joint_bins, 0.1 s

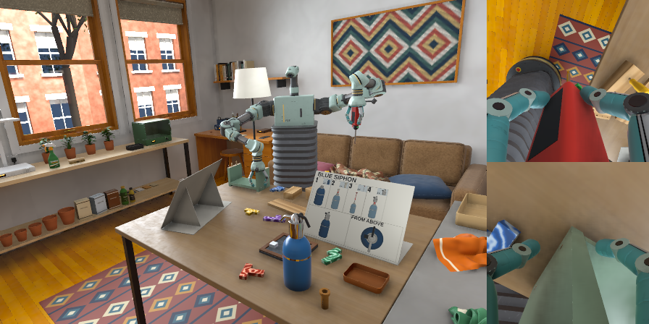R joints 72 39 -101 100 -131 82 -25, 449 -191 47, 2 3 -100, -39 -92 -4, 70, tips 0 -43 146, 37 21 147, -37 21 147. L joints 126 61 -108 99 -117 128 10, 421 391 419, 0 1 -100, 94 34 0, 38, tips 0 24 144, 18 -21 144, -30 -3 144. Torso joints 410. Base. Camera 2322 215 705, -93 -25 -26, -24 97 -7

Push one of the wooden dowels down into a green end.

131 129 128 131 129 131 128 126 128 128 128 128 128 128 128 128 128 128 128 128 128 128 128 128 41 128 128 128 128 128 128 128 128 128 128 128 128 128
